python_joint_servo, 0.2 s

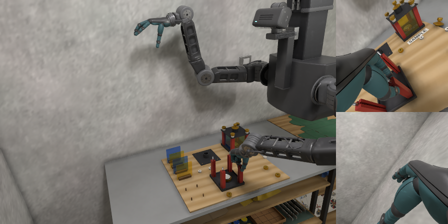R joints 88 14 -10 81 11 -94 8, 666 -286 709, 59 -5 -81, 80 -7 59, 96, tips 15 -12 123, 21 106 124, 4 106 125, -13 107 122. L joints 80 53 -104 120 94 -39 -35, 380 76 107, 2 -3 -100, 4 100 -3, 5, tips 16 -32 124, 16 -60 125, 7 -45 62, -10 -43 56. Torso joints 358. Base. Camera 936 878 830, -25 -88 -39, -94 32 -10
right.servo_j([1.537, 0.240, -0.172, 1.413, 0.190, -1.641, 0.142])
right.gripper.move(0.096)
right.move_thumb(0.015, -0.012, 0.123)
right.move_index(0.021, 0.106, 0.124)
right.move_middle(0.004, 0.106, 0.125)
right.move_ring(-0.013, 0.107, 0.122)
left.servo_j([1.393, 0.924, -1.819, 2.089, 1.642, -0.686, -0.613])
left.gripper.move(0.005)
left.move_thumb(0.016, -0.032, 0.124)
left.move_index(0.016, -0.060, 0.125)
left.move_middle(0.007, -0.045, 0.062)
left.move_ring(-0.010, -0.043, 0.056)
torso.move(0.358)
base.move(0.000, 0.000, 0.000)

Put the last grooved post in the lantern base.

right.servo_j([1.537, 0.240, -0.172, 1.413, 0.191, -1.642, 0.141])
left.servo_j([1.401, 0.920, -1.831, 2.091, 1.635, -0.677, -0.600])
left.gripper.move(0.000)
left.move_thumb(0.016, -0.037, 0.123)
left.move_index(0.016, -0.056, 0.124)
left.move_ring(-0.010, -0.042, 0.056)
